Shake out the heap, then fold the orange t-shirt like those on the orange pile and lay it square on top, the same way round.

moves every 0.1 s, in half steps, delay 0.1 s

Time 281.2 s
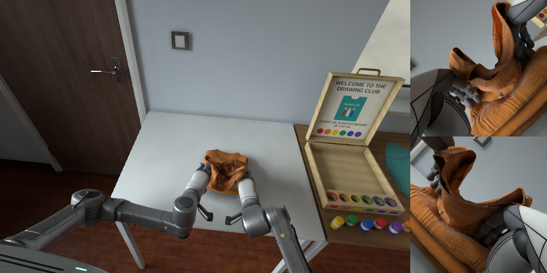C544 R544699384509584554492447584081t511502634i525599635m506600636r489600631e583691261 L506698390508584554467554422081t511498634i525401636m507401635r489400631e406680347

R496486491489500503500 L498488492487500502500t500499500
R497486494487500502500e524472523 L497486494489500503500
R498482496488500500500e528462528 L498484496490500501500
R498476499487500502500e530458532 L498476499490500501500
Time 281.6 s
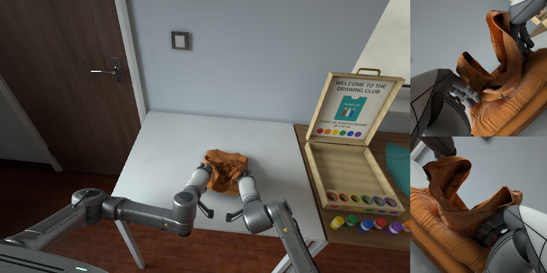C544 R544697382507588546493454589081t511502634i525599635m506600636r489600631e588685265 L506696388507588547467546418080t511497634i525401636m507401635r489400631e407679348

R497470501489500503500e526456534 L498470499488500500500
R498470499489500503500e526456534 L498468499487500502500
R498468499488500500500e525454533 L497468501489500503500
R498468499488500500500e522454534 L497470501489500503500
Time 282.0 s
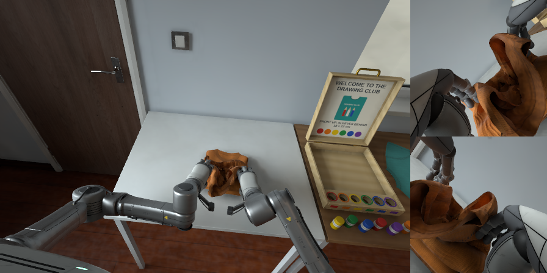C544 R544692382506591540494460592081t511502634i525599635m506600636r489600631e592679269 L506691388506591540466540415080t511497634i525401636m507401635r489400631e408677349

R499468502487500502500e517458533 L497470501490500501500
R500470504489500503500 L498470503490500501500
R498470508489500503500 L500470507490500501500
R499472509488500500500 L500470507487500502500
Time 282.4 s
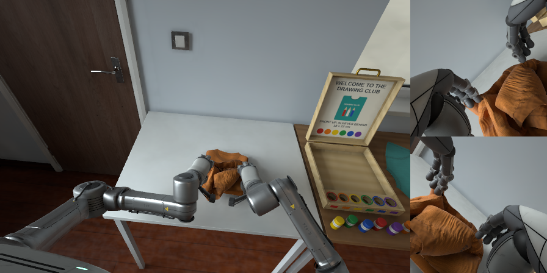C544 R544686383505595531494469595081t511502634i525599635m506600636r489600631e596669277 L506685389505595532466532412080t511497634i525401636m507401635r489400631e410672352

R499474509488500500500 L499474509487500502500
R500476507489500503500 L498478508490500501500
R499480506489500503500 L500480504490500501500e506476513
R498482503490500501500 L499482502488500500500e504470516
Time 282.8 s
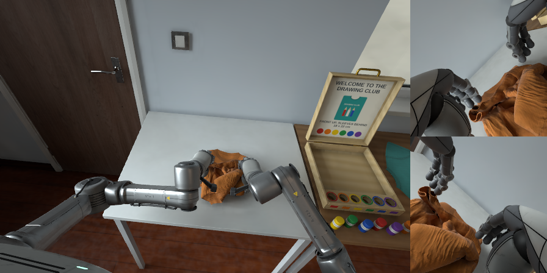C544 R544682384504597524495476597081t511502634i525599635m506600636r489600631e596666282 L506681390504597525465525410080t511497634i525401636m507401635r489400631e412670353

R497488501491500499500 L498486499490500501500e504474514
R498492499
hold
L498498499
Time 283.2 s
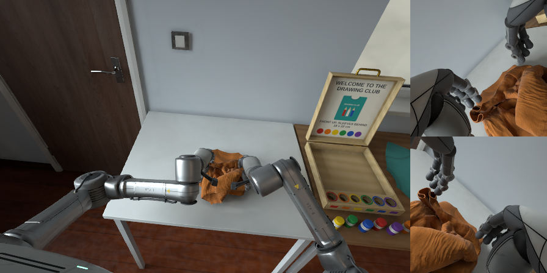C544 R544680385504598519494481598081t511502634i525599635m506600636r489600631e596663286 L507679390503598520465519408080t511497634i525401636m507401635r489400631e412665356

hold
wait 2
R494498499 L498498499
hold
hold
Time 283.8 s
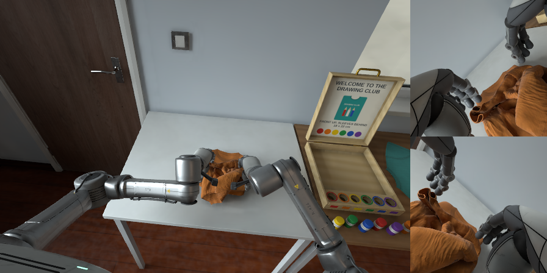C544 R544680385504598520495481598081t511502634i525599635m506600636r489600631e596663286 L507679391503598520465520408080t511497634i525401636m507401635r489400631e412665356

L498498499
hold
R498496499
R498486496497498501500 L495488497500498500500e499488506
R499472495 L491476492497498501500e496472514
R500456488495496501500 L487460487495498501500e495458520
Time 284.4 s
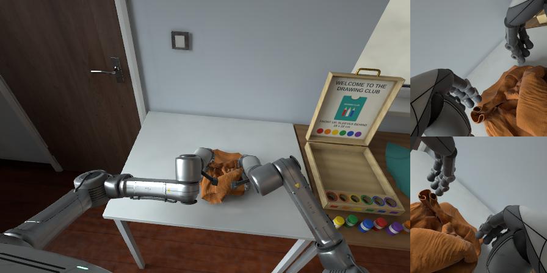C544 R544678384503598519494482598081t511502634i525599635m506600636r489600631e596662287 L506677390503598519466519408080t511497634i525401636m507401635r489400631e412663357

R499448481492496502500 L483454478492496502500e497464517
R498456471487496502500 L476460465488494500500
R496472460486496501500 L471474455486494501500
R493484452486498501500 L470486448485494503500e497500501
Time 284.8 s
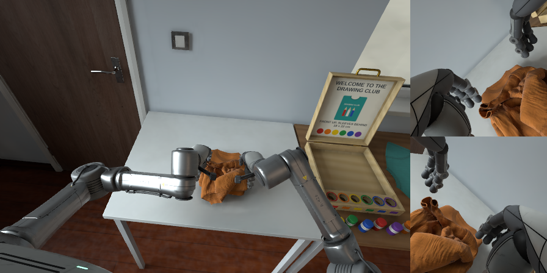C544 R544670379501599511491489599081t511502634i525599635m506600636r489600631e599655288 L502670384502599512469512406080t511497634i525401636m507401635r489400631e411659359

R493490449487500502500 L472490444486494504500e489480510
R493494445487500502500 L473494443487494502500e484466516
R492496447489500503500 L475496444488494500500e480458518
R491498455490500501500 L479498453490496501500e485466514
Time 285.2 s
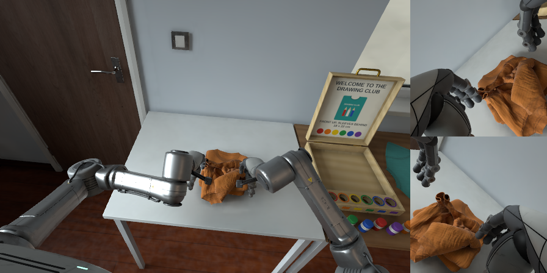C544 R543669369500600503491497600081t511502634i525599635m506600636r489600631e601653286 L497669374501600504472504404080t511497634i525401636m507401635r489400631e409655360

R493498468 L485498466e493478508
R496498484 L490498482496498502500e498490503
R497498494
hold
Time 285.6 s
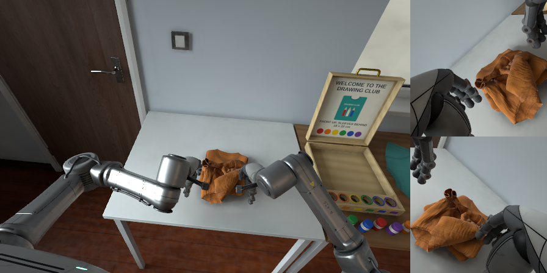C544 R542669363500600500491500600081t511502634i525599635m506600636r489600631e602652283 L494669368500600501474501403080t511497634i525401636m507401635r489400631e407651362

hold
hold
L499498497
L500500496
hold
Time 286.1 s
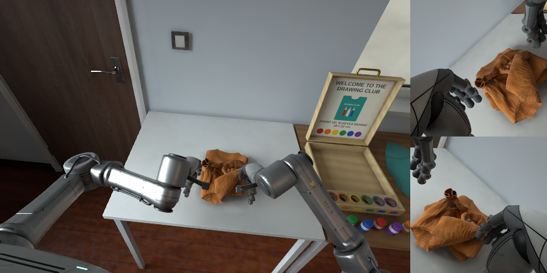C544 R542669363500600500491500600081t511502634i525599635m506600636r489600631e602652283 L495669368499600500474500403080t511497634i525401636m507401635r489400631e407650362

hold
hold
L499502497504500498500t501496500i500502500m500503500r500503500e494494503
L501508498508502498500t501493500i500505500m500507500r500507500e491490504
L503514499514502496500t502490500i500509500m500510500r500510500e489496503
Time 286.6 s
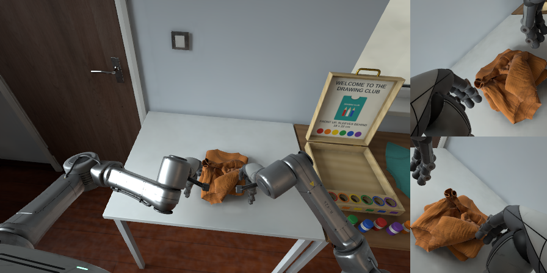C544 R542669364500600500491500600081t511502634i525599635m506600636r489600631e602652283 L495670368500600503474503404074t511494634i525403636m507404635r489403631e407649363

L504520500517502494500t501495500i500510500m500506500r500510500e491504499
L506528501520500493500t501495500i500504500m500505500r500505500
L509530501523500493500t501496500i500504500m500504500r500503500
L509532501526502492500t500497500i500501500m500501500
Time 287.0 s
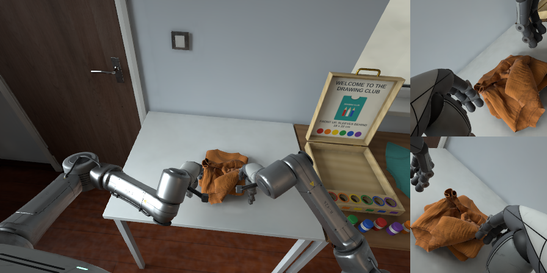C544 R542669364500600500491500600081t511502634i525599635m506600636r489600631e602652283 L497675369504598517474518405059t513487634i525411636m507412635r489412631e406651362

L509532501527502490500t500490499i500506499m500503499
L507530500526502492500t500499501i500501500m500501500
L506530497526502492500t500495500i500503500m500503500
L506530497526502492500t499504500i500499500m500500501
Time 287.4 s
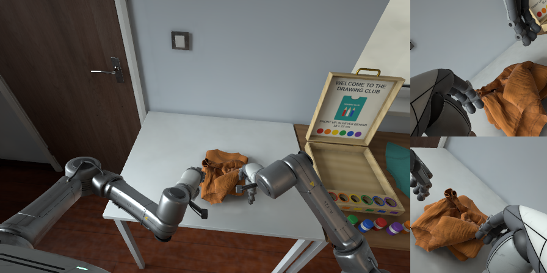C544 R542669364500600500491500600081t511502634i525599635m506600636r489600631e602652283 L499681370510594533474534410051t513482634i525415635m506414635r489413631e405655361

L506530497526502492500
L506530497526502492500m500499500e503512495
L505528496526502492500i500499500
L505528496526500492500
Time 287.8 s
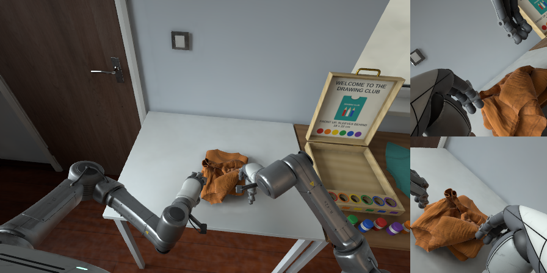C544 R542669364500600500491500600081t511502634i525599635m506600636r489600631e602652283 L501687370516585550475552418054t513485634i525414635m506414636r489413631e406658360

L505526496526500492500
L503526495526500492500
L503524495526500492500
L503524495525500494500e514514492
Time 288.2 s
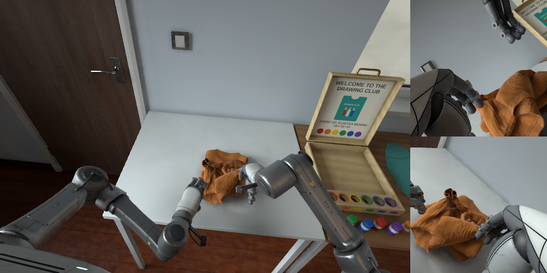C544 R542669364500600500491500600081t511502634i525599635m506600636r489600631e602652283 L503692370520574565478568430055t513485634i525414635m506414635r489413631e408663357

L505526496525500494500
L505528499526500492500e511532481
L504530500524500491500e502548473
L506530506517500494500e496550472
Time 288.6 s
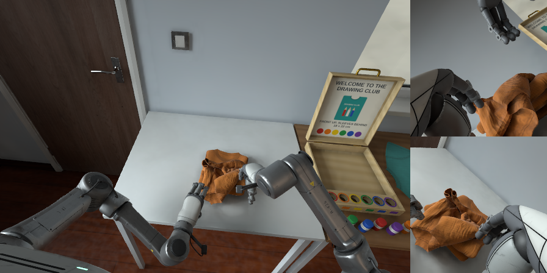C544 R542669364500600500491500600081t511502634i525599635m506600636r489600631e602652283 L504698370524558578483582445055t513485634i525414635m506414635r489413631e411670353

L507530516512500495500e492544474
L506522522e491530481
L504514521e491518488
L502506513e494508494
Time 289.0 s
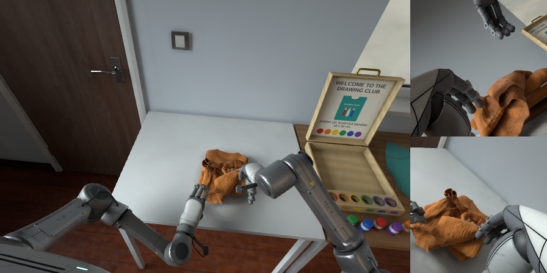C544 R542669364500600500491500600081t511502634i525599635m506600636r489600631e602652283 L506702374525553581485585449055t513485634i525414635m506414635r489413631e410676349

hold
hold
hold
L498494503502500501500t499503500i500496500m500497500r500497500
L498490508t499507500i500493500m500493500r500493500
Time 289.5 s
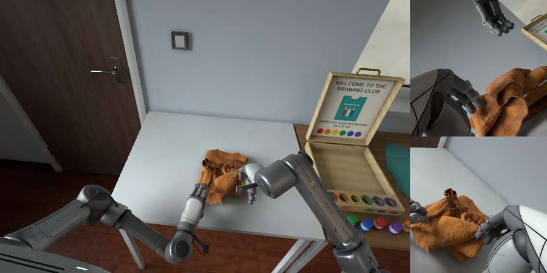C544 R542669363500600500491500600081t511502634i525599635m506600636r489600631e602652283 L506703375525553581484585449056t513485634i525413635m506413635r489412631e409677349

L497490510t498510500i500490500m500490500r500490500
L495492509i500492500m500492500r500492500
L498494511
L501494514
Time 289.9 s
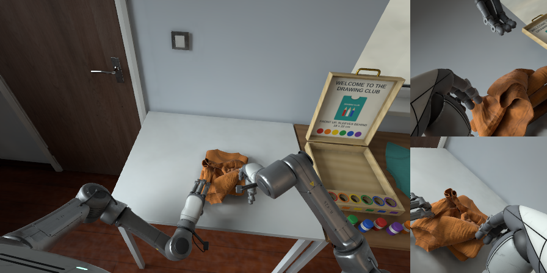C544 R542669364500600500491500600081t511502634i525599635m506600636r489600631e602652283 L506702378525553581484585450075t511495634i525403635m507403635r489402631e408676350

L504494516t500501500
L503496515
L503496515
L503498515
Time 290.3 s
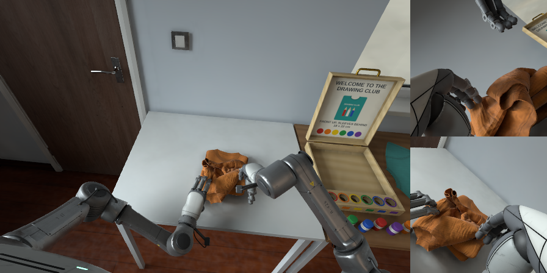C544 R542669364500600500491500600081t511502634i525599635m506600636r489600631e602652283 L507701381525553581484585450077t511496634i525402635m507403635r489402631e409675350

L504498514
L502498513
L502498508e503490506
L500498504
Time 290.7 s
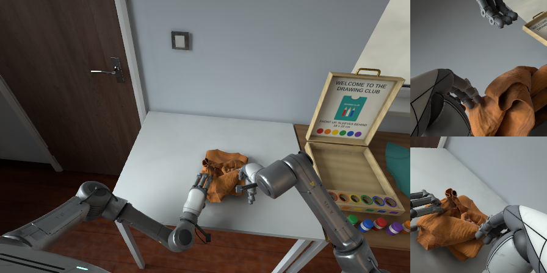C544 R542669364500600500491500600081t511502634i525599635m506600636r489600631e602652283 L508701384525553581484585449077t511496634i525402635m507403635r489402631e409674351

hold
L498498499
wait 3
L491496492
L482494487
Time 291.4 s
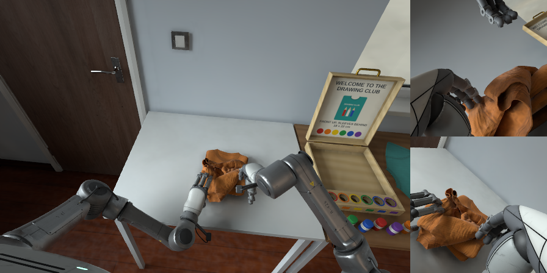C544 R542669364500600500491500600081t511502634i525599635m506600636r489600631e602652283 L508701384525553581484585450077t511496634i525402635m507403635r489402631e409674351

L474496489
L473498495
L472500504
L475500506
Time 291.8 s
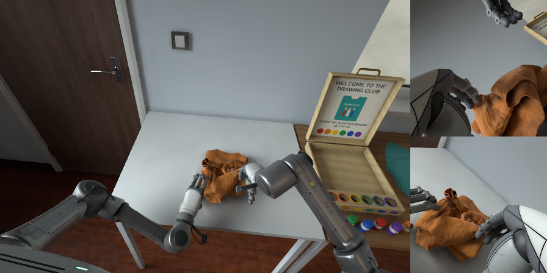C544 R542669363500600500491500600081t511502634i525599635m506600636r489600631e602652283 L503701383525553581484585450077t511496634i525402635m507403635r489402631e404674352

L485498505
hold
L498498499
hold
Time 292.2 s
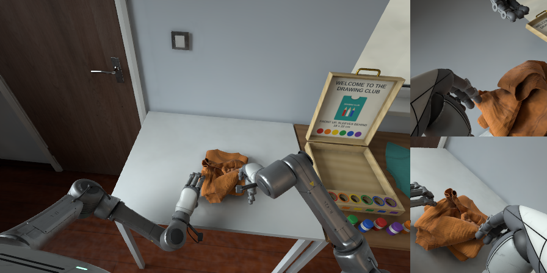C544 R542669364500600500491500600081t511502634i525599635m506600636r489600631e602652283 L501701384525553581484585450077t511496634i525402635m507403635r489402631e402674352

hold
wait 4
Le487526483
Le476560458
Le473578440
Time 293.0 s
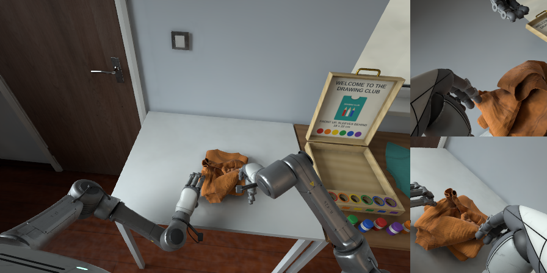C544 R542669364500600500491500600081t511502634i525599635m506600636r489600631e602652283 L501701384525553581484585449077t511496634i525402635m507403635r489402631e400679348

Le477580433
L498498499501502498500e484578428
Le490574422
Lt500498500i500501500m500501500r500501500e498568420
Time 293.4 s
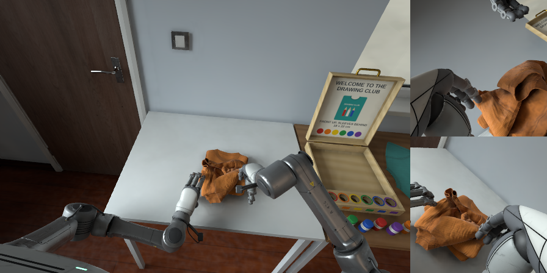C544 R542669363500600500491500600081t511502634i525599635m506600636r489600631e602652283 L501701384525553581484584449077t511496634i525402635m507403635r489402631e397692337

L497498498501502498500t501495500i500505500m500505500r500504500e497544445
L497498498500506500500t501491500i500508500m500508500r500508500e488514481
L496494500500514500500t502490500i500510500m500510500r500510500
L496494500497518501500t502489500i500511500m500511500r500511500
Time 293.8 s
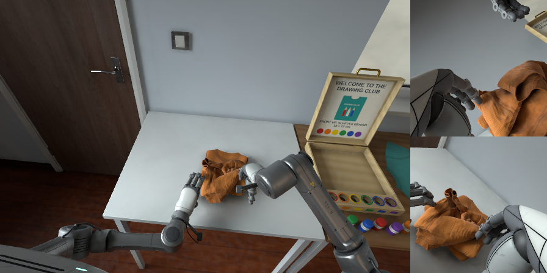C544 R542669363500600500491500600081t511502634i525599635m506600636r489600631e602652283 L501701384526554580483584449068t512491634i525407635m507407635r489406631e395701326

L493494500496522502500t500498500i500502500m500501500r500506500
L496492500496524502500t501489499i499506499m500503499r500505500
L496492500495526501500t500501500i500502500m500503500r500501500
L496494500495528501500t500498500i500504500r500502500
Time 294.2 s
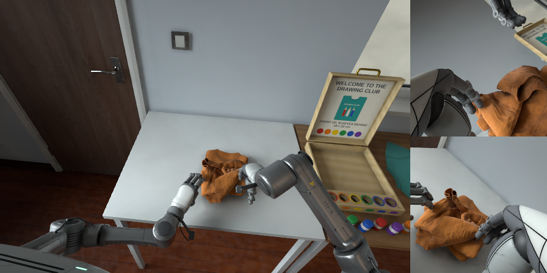C544 R542669364500600500491500600081t511502634i525599635m506600636r489600631e602652283 L501700384537556574474583450051t513482634i525415635m507414635r489416631e388697330

L494494499495528501500t500494500i500504500m500502500r500504500e457464530
L495496501496526502500t500501500i500500501r500501500
L495496501495526501500t500499500i500501500m500501500
L495496501494526503500t500503500i500499500r500499500
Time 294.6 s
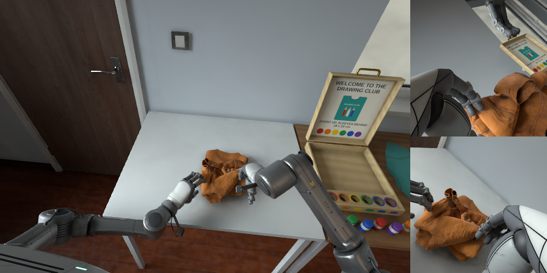C544 R542669364500600500491500600081t511502634i525599635m506600636r489600631e602652283 L501700384549559564464581453042t514477634i525420635m506418635r489419631e379691336

L496496500495528504500
L496496500497528505500
L496498500497526505500e475464523
L497496501495526504500
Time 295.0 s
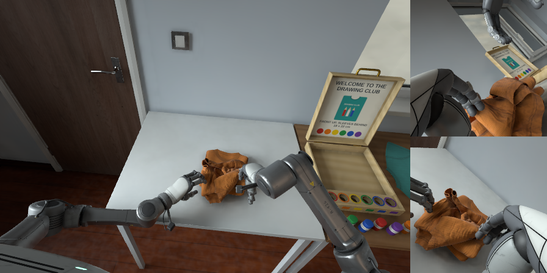C544 R542669364500600500491500600081t511502634i525599635m506600636r489600631e602652283 L500700384559563550451577460044t514480634i525419635m506419635r489418631e371682341

L499498502495526504500
L498498499498528503500
L498498499497528505500
L500500500497526505500
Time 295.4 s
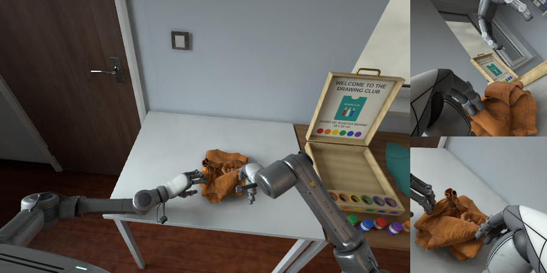C544 R542669364500600500491500600081t511502634i525599635m506600636r489600631e602652283 L501700384565566538443575467044t514480634i525419635m506419635r489418631e368680342

L502500501497526505500
L500502500497526505500
L504502500497522505500
L512504500498518503500
